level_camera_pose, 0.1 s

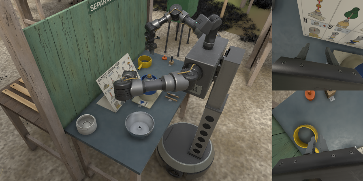R 151 1033 1608, 14 98 13, 69 0 -73, 16. L -84 1101 1055, -30 94 17, 50 0 86, 54. Base. Camera 1194, 0 69 73, 100 0 0
R538758652514598513569500427016 L479775514470594517550500586054 B500500500

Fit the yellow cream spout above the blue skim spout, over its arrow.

R534769652515598513564500424016
